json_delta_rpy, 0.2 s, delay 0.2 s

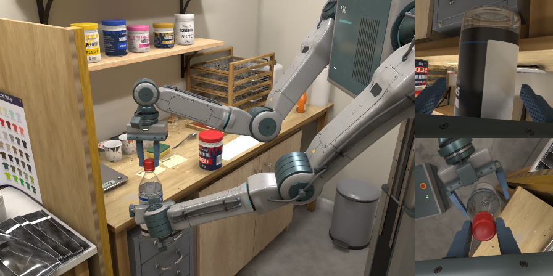R 670 -99 1014, 0 10 -100, 99 -16 -1, 33. L 671 -91 867, 17 -91 -37, 98 18 1, 107. Camera 585 890 1511, -8 -92 -39, -100 8 1

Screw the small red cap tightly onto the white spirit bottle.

{"right": {"position": {"x": 6.6, "y": -35.0, "z": 19.1}, "rotation": {"roll": 0.5, "pitch": -2.1, "yaw": -9.1}, "grip": 0.00}, "left": {"position": {"x": -6.7, "y": 32.5, "z": 13.3}}}
